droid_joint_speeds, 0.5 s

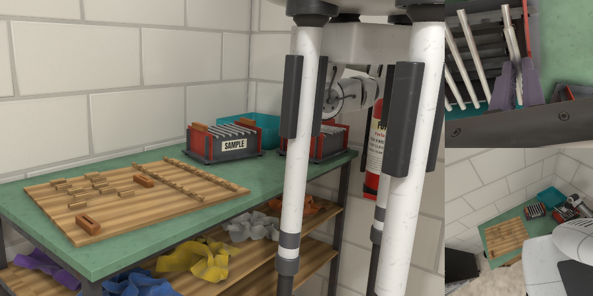R joints 100 95 -77 119 101 -98 -6, 557 -265 164, 0 0 -100, -44 90 0, 9. Torso joints 686. Base. Camera -523 687 413, 85 -46 -26, -47 -88 2

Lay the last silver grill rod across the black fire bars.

[0.06, -0.10, -0.14, -0.09, -0.17, 0.07, -0.02, 1.00, 0.009, 0.000, 0.000, 0.000]
